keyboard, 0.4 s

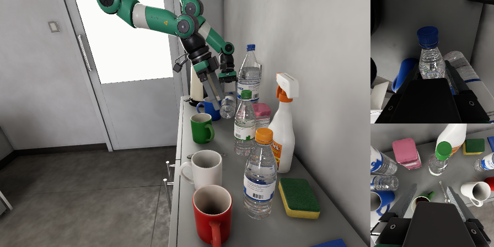R 89 236 597, 35 93 -12, -32 0 -95, 80. L 175 353 864, -2 89 -46, 96 -11 -26, 63. Base. Camera 414, -4 46 89, 100 10 0

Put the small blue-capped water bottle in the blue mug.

L> r1 x21
